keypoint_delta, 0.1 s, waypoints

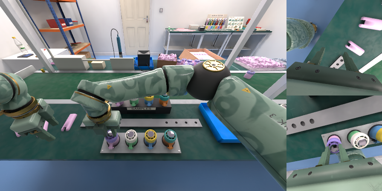R -137 379 189, 0 100 0, 100 0 0, 28. L -358 353 188, 0 100 0, -42 0 91, 60. Base. Head 0 42. Camera 458, 0 67 74, 100 0 0

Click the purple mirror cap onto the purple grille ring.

R501514503526500496470500496 L499501502501500499501499499 B500500500 E505500
